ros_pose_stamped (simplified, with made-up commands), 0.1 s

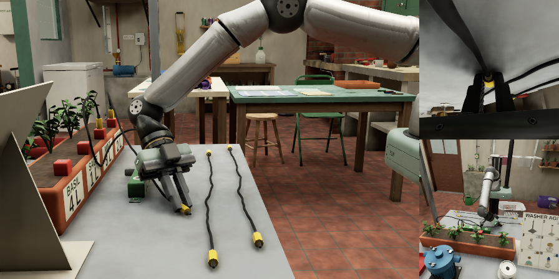R 616 116 16, -36 61 -71, -86 -51 0, 13. Base. Camera 579 821 316, -2 -97 -24, -100 3 -1
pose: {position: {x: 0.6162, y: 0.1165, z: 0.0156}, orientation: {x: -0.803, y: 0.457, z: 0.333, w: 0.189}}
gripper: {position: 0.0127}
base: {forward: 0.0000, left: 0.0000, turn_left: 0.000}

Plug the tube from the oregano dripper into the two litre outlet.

pose: {position: {x: 0.6165, y: 0.1177, z: 0.0126}, orientation: {x: -0.803, y: 0.457, z: 0.332, w: 0.188}}
gripper: {position: 0.0000}
base: {forward: 0.0000, left: 0.0001, turn_left: 0.000}
